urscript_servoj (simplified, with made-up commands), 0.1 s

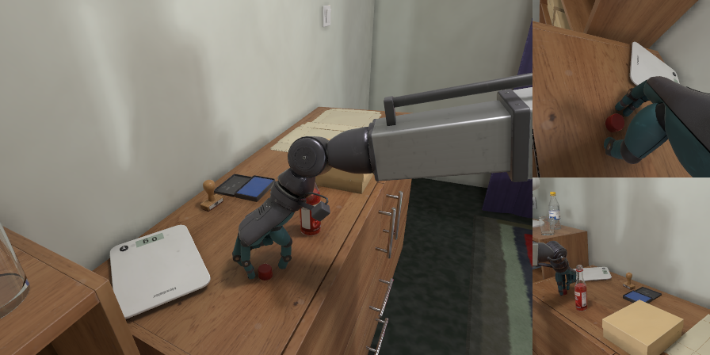R joints -54 79 145 22 -51 -40, 404 598 21, -1 -5 -100, 10 99 -6, 46, tips 15 17 122, 24 78 123, 6 78 123, -9 31 78, -18 32 70. Torso joints 646. Camera -62 679 457, 87 -18 -46, -25 -96 -9
servoj([-0.9413, 1.3717, 0.145, 0.3769, -0.8828, -0.6966])
rq_move(129)
set_thumb([0.015, 0.017, 0.122])
set_index([0.024, 0.078, 0.123])
set_middle([0.006, 0.078, 0.123])
set_ring([-0.009, 0.031, 0.078])
set_little([-0.018, 0.032, 0.070])
set_torso([0.646])

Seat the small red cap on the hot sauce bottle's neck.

rq_move(168)
set_thumb([0.015, 0.026, 0.122])
set_index([0.024, 0.069, 0.123])
set_middle([0.006, 0.069, 0.123])
set_ring([-0.009, 0.032, 0.077])
set_little([-0.018, 0.033, 0.071])
